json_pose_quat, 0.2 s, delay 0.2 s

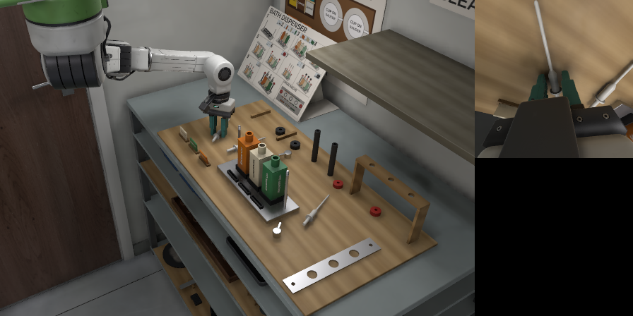R 790 249 25, -5 -4 -100, 64 -77 0, 28. Base. Camera 154 -934 950, 41 68 -61, 86 -51 0
{"arm": {"position": [0.790, 0.249, 0.025], "rotation": [0.012, 0.940, 0.340, -0.033], "gripper": 0.028}, "base": [0.000, 0.000, 0.000]}

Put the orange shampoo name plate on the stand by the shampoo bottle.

{"arm": {"position": [0.775, 0.236, 0.060], "rotation": [0.002, 0.953, 0.304, -0.008], "gripper": 0.068}}
